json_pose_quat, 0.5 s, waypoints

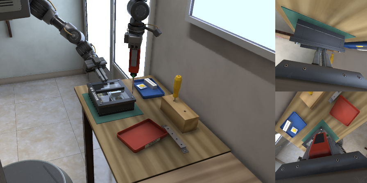R 458 -352 245, 0 1 -100, -77 -64 0, 42. L 456 -150 75, -9 -89 -45, 99 -10 0, 7. Base. Camera -219 -1026 658, 63 59 -50, 71 -70 6
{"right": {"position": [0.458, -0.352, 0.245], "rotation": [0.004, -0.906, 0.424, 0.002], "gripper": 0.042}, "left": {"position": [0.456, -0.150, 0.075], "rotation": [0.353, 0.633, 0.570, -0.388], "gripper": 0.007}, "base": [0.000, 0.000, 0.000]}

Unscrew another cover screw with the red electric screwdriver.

{"right": {"position": [0.426, -0.253, 0.252], "rotation": [-0.002, -0.906, 0.424, 0.003], "gripper": 0.032}, "left": {"position": [0.455, -0.148, 0.068], "rotation": [0.347, 0.635, 0.575, -0.383], "gripper": 0.008}}
